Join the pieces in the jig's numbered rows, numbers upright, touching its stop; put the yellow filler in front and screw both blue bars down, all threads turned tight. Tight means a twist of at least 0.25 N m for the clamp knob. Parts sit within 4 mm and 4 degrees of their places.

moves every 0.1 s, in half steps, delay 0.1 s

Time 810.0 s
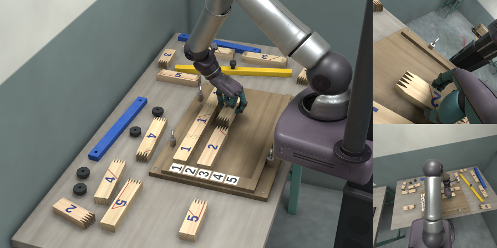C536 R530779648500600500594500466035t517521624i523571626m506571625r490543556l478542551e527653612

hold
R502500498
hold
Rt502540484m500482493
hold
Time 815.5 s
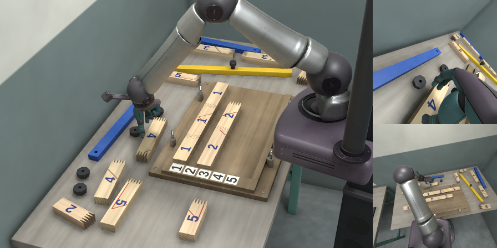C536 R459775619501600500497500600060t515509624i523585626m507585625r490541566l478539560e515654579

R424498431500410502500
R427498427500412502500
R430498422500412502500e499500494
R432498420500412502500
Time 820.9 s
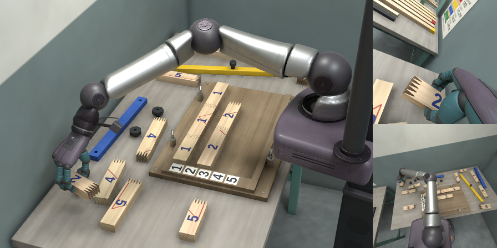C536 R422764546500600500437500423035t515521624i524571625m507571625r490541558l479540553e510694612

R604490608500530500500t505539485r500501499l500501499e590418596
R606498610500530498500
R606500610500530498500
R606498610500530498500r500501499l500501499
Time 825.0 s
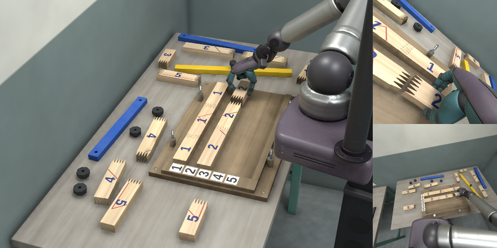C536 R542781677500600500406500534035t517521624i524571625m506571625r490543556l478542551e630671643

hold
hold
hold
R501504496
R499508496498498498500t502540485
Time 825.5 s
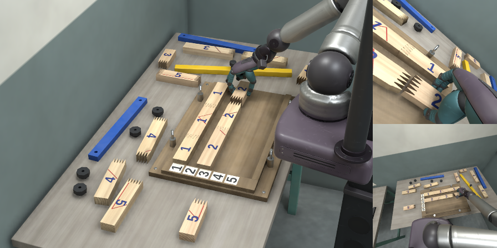C536 R541781677500600500406500534035t517521624i524571625m506571625r490543556l478542551e629671644

R499508492
R498504489
R496500487500498500500
R494498485
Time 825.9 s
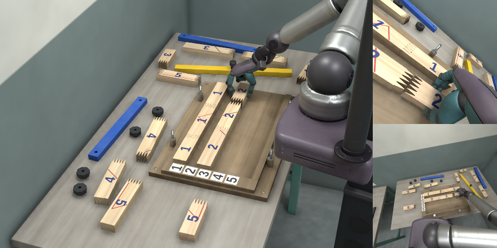C536 R541782676501600499406501533035t516521624i524571625m506571625r490543556l478542551e628672644

R491498478
R490498474
R492500472
R492498474
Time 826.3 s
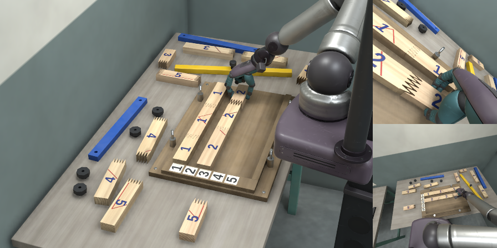C536 R540782673501600500405501532035t516521624i524571625m506571625r490543556l478542551e626669644

hold
hold
hold
hold
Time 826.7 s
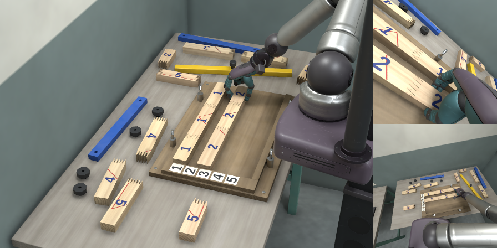C536 R539782671501600500405501533035t515521624i524571625m506571625r490543556l478542551e621665645

R499498494t501521495i499489498m500490497
R499500492t501500500i500499500m500499500
R501500492t500498500i500502500m500502500
Rt500497500i500504500m500504500
R505498497t500492500i500510500m500510500r500499502l500499501
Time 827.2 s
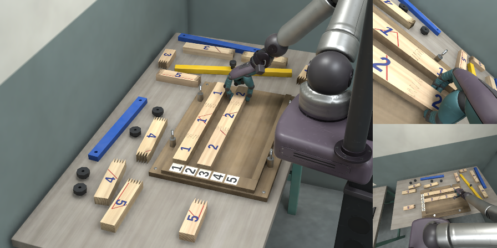C536 R539782670501600500405501533040t515518624i524572626m506572626r490543556l478542551e621664645

R504496499r500497503l501497503
R504486499t500497500i500504500m500504500r500498506l500499504
R502474498t500501500r500499504l501499503
R502448498i500499500r500500503l500501504
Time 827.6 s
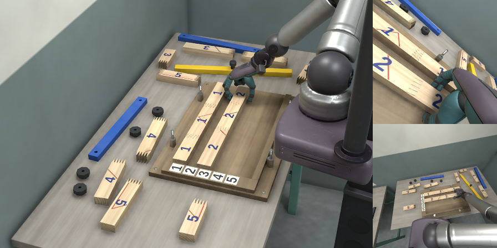C536 R540782670501600499405501532055t515511624i524581626m506581626r490540560l478539554e622664644

R500428498r500500502e544484467
R500412498t500501500r500500502l500500503e551480458
R500408498r500500502e547480457
R500422498r500500502e536484465
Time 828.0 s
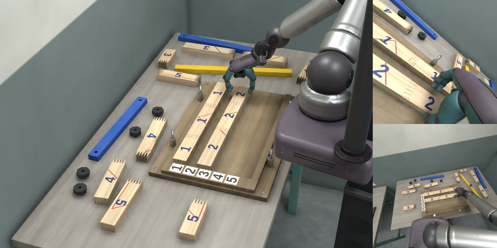C536 R540772670501600500405501532053t515513624i524581626m506581626r490540563l478540558e628662639

R500442498r500500502
R500466498l501499501
hold
R500494498
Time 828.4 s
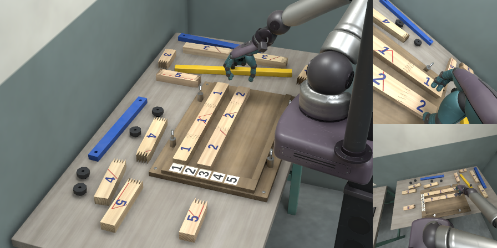C536 R540762670501600500405501532053t515513624i524581626m506581626r490540566l478539559e633659635

hold
hold
B500496500
B499486500
B497471500
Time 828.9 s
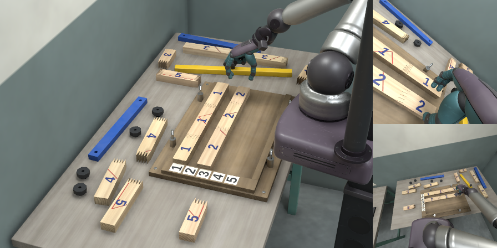C536 R540761670501600500405501532053t515513624i524581626m506581626r490540566l479539560e633659635

B495457500
B494446500
B494439500
B494437500
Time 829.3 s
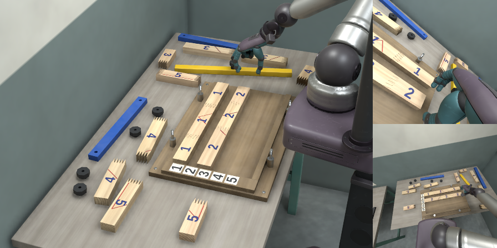C536 R549761683501600500405501532053t515513624i524581626m506581626r490540566l479539560e642659647

B495439499
B495446499
B496456500
B497469500
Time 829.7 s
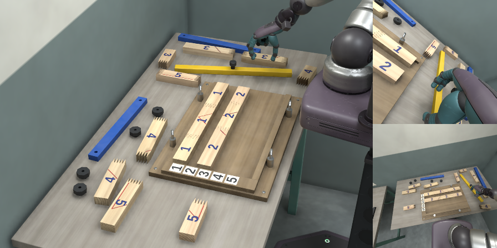C536 R564761704501600499405501533053t515513624i524581626m506581626r490540566l479539560e657659668

B498484500
hold
hold
hold
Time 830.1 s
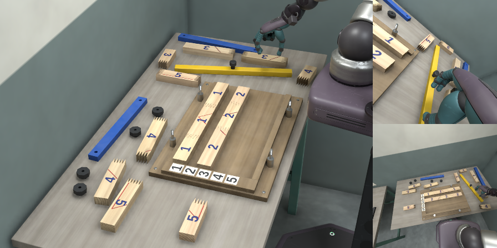C536 R569761711501600499405501533053t515513624i524581626m506581626r490540566l479539560e661659675

hold
hold
hold
hold
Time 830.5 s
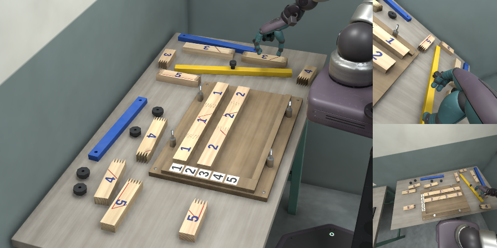C536 R568761710501600499405501533053t515513624i524581626m506581626r490540566l479539560e661659674

R490498484502500502500
R479498468503500507500
R459500439506500513500
R441502413507500519500
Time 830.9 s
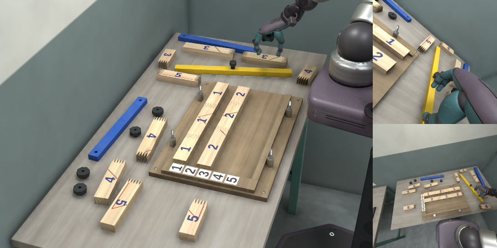C536 R567761709500600500405500532053t515513624i524581626m506581626r490540566l479539560e660658674

R427502391508500526500e317374480
R418498379509502530500e299392478
R416496379511504530500e316432484
R420498384511504530500e349476504
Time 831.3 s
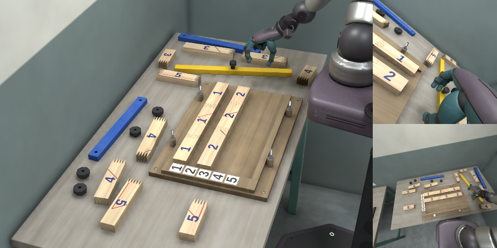C536 R556762693487599503406487532053t515513624i524581626m506581626r490540566l479539560e636641672

R428516393512504526500e373520534
R438538405510502524500e388562563
R455568430508502515500e408598582
R473586457505500509500e427616585
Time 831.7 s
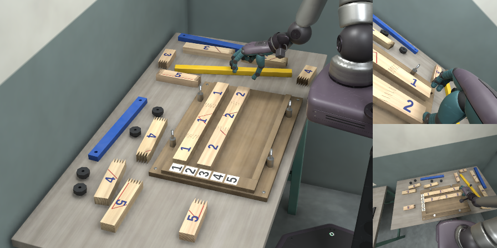C536 R543763676472596510410470533053t515513624i524581626m506581626r490540566l479539560e614641675

R485586479
R491570492502500502500
R479544503
R466520511
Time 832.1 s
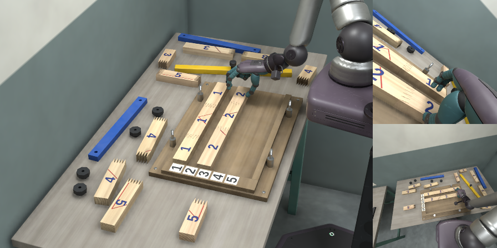C536 R539776670469594512411466532053t515513624i524581626m506581626r490540566l479539560e603658688

R453506515
R450500508
R454498484
R459498453
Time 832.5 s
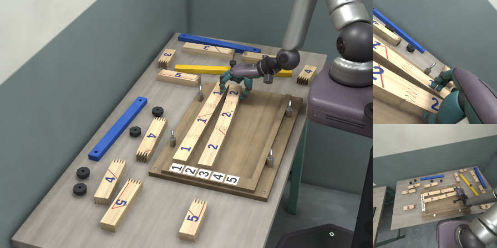C536 R532779672468594512412466532053t515512624i524581626m506581626r490540566l479539560e599661688

R461498419t501503500
R457498392t502506500e410528483
R453498377t503508500
R452498371t503510500
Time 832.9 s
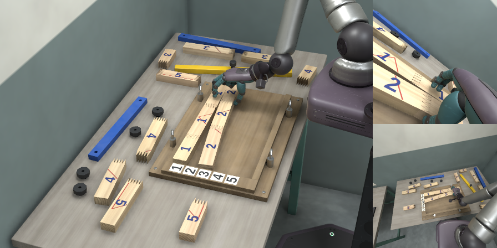C536 R526779663468594512412466532058t513507624i524581626m506581626r490540566l479539560e588662686

R452500369t504512500
R450498368t505514500e388548453
R450500368t506516500
R452498371t505513500
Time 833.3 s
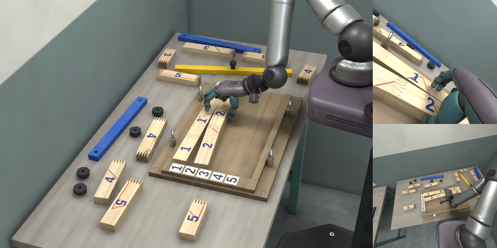C536 R519779642469594512411466532056t514510624i524581626m506581626r490540566l479539560e570669680

R452498371t504512499
R452498371t504512499e405548424
R450498370e412550419
R450498370t504512499e419552414
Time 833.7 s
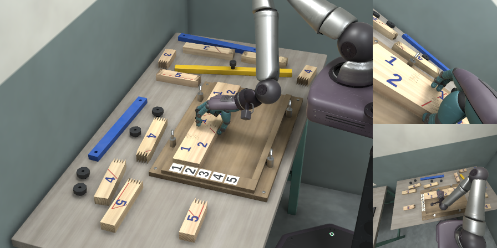C536 R511779621469594512411467532054t515512624i524581626m506581626r490540566l479539560e554676670

R451498375e426544409
R455498379e435540413
R461498401t503513499
R469496426
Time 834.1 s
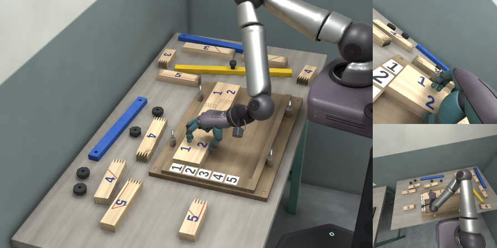C536 R504780601469594512411467532053t515512624i524581626m506581626r490540566l479539560e542683656

R481496456
R489496480
hold
hold
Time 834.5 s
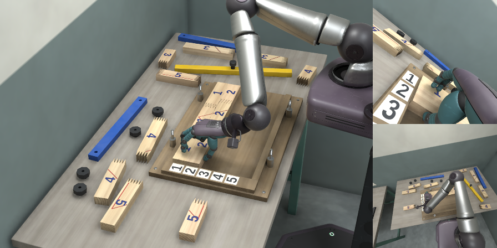C536 R501779591469594512411467532053t515513624i524581626m506581626r490540566l479539560e537686648

hold
R504496499t504507500i500504500m500504500
R511492498
R513480496t503506500
R510468502t502504500
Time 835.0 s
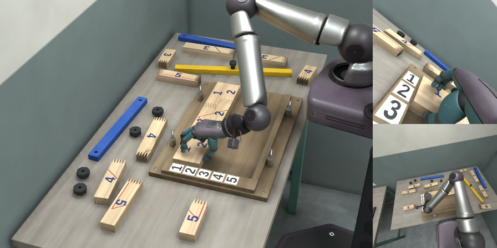C536 R501779591469594512411467532054t517514625i524584626m506584626r490540566l479539560e537686648

R504460513t500501500
R499462528t500499500
R493474558498500498500t498495500e539466559
R486484587499498496500t497493500
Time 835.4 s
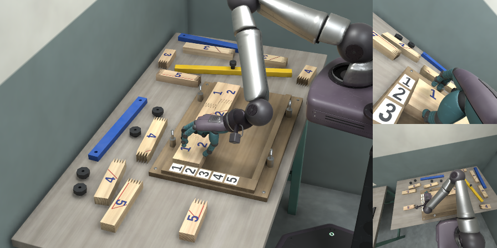C536 R502774592468594512412466532053t518517625i524584626m506585626r490540566l479539560e539682650

R481494616497498495500
R481496633497498495500t499496500
R479498640497498495500e591454588
R479498642499498494500e594456582
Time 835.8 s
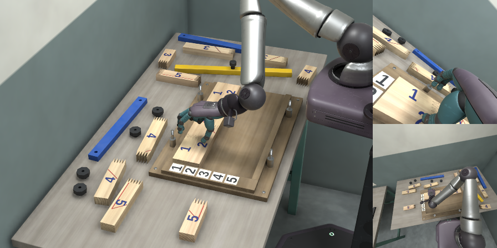C536 R499773608470595511411469532059t515510625i524584626m506585626r490540566l479539560e549675663

R479498644499498494500e594462572
R477496644499498494500e591464561
R477496644497498495500
R477498644497498495500
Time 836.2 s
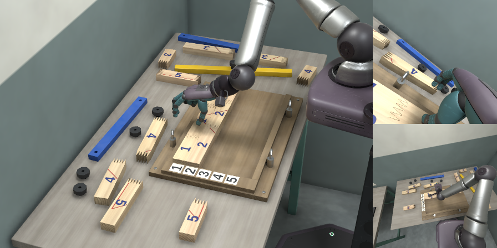C536 R495773631474596509409472531060t515509625i524584626m506585626r490540566l479539560e564668675

R479498644497498495500
R479498644499498494500e560482528
R477496644499498494500e551488522
R477498644499498494500
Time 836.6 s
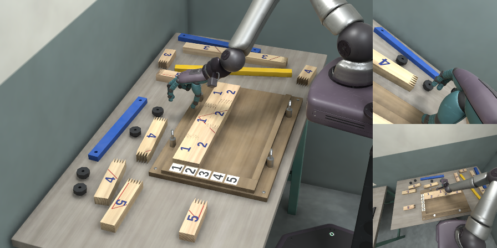C536 R491773654477597508408475530060t515509625i524584626m506585626r490540566l479539560e576664681

R477498642
R477498642499500496500
R477496642499500496500
R477496642497498493500
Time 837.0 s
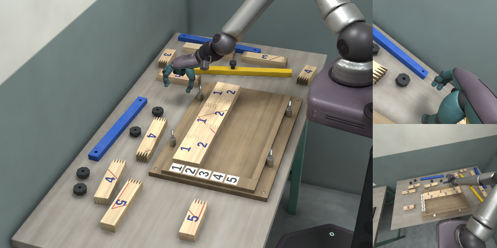C536 R486773677480598507407479530060t515509625i524584626m506585626r490540566l479539560e582663684

R477496642497498493500
R475496642499498494500
R475498642499498494500
R477498642
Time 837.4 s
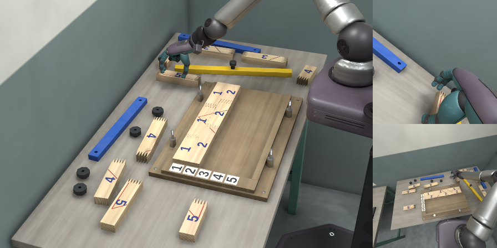C536 R482772700484599505406483529060t515509625i524584626m506585626r490540566l479539560e580664683

R477496642499498496500
R477496642499498496500
R475496642499498494500
R476500636
